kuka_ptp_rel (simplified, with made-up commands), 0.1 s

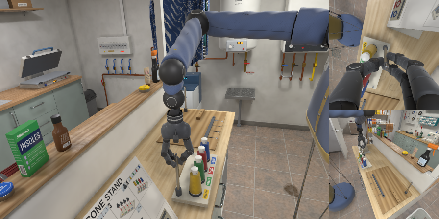R joints 96 13 -108 110 -73 0 171, 625 73 1056, 0 0 -100, 97 25 0, 0, tips 0 -10 176, 15 15 178, -15 4 175. Torso joints 892. Base. Camera 376 784 1600, 35 -85 -39, -94 -35 -7

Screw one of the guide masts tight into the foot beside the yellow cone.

SET_thumb({thumb_x 0.0, thumb_y -2.2, thumb_z 0.1})
SET_index({index_x 0.0, index_y 2.2, index_z 0.0})
SET_middle({middle_x 0.0, middle_y 1.3, middle_z 0.5})
